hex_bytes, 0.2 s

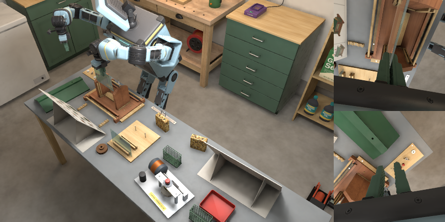R -736 1123 1732, 0 100 0, -26 0 97, 19. L -442 1153 1471, 0 100 0, 67 0 74, 2. Base. Camera 1440, -2 72 70, 100 3 0

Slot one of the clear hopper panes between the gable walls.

800800800800800800D48802804841800800800FF1800800800
